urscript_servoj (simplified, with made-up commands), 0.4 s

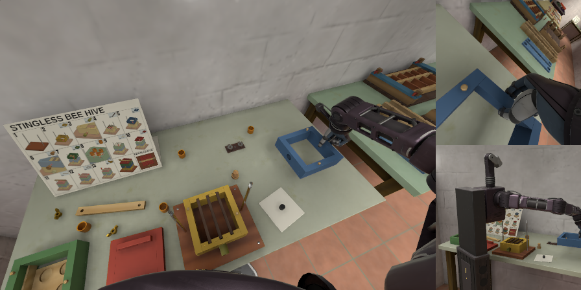R joints 81 54 -99 75 66 -73 92, 550 -368 130, -11 23 -97, 43 -86 -26, 16, tips 13 25 104, 20 54 105, 5 54 104, -8 33 50, -18 33 45. Torso joints 749. Base. Camera 126 3 642, 60 5 -80, 8 -100 0
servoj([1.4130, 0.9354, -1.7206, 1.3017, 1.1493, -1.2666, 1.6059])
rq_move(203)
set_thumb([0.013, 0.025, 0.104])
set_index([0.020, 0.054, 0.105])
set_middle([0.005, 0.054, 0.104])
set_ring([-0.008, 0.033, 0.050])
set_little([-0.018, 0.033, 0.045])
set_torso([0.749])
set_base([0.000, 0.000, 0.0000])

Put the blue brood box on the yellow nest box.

servoj([1.6761, 1.0256, -1.8152, 1.6396, 1.2342, -1.3739, 1.5015])
rq_move(250)
set_thumb([0.016, 0.048, 0.096])
set_index([0.018, 0.042, 0.101])
set_middle([0.004, 0.044, 0.100])
set_ring([-0.008, 0.034, 0.048])
set_little([-0.018, 0.034, 0.043])
set_torso([0.753])
set_base([0.000, 0.000, 0.0002])
